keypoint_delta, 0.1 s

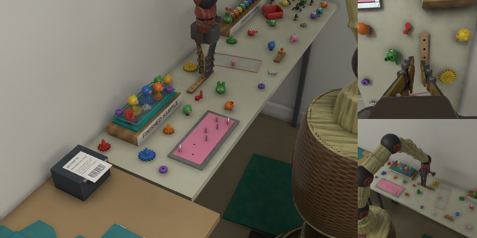R 75 864 1378, 1 100 -1, -86 1 51, 15. Base. Camera 931, -1 62 78, 100 2 0

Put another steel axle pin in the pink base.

R501509537501501503501501503 B500500500
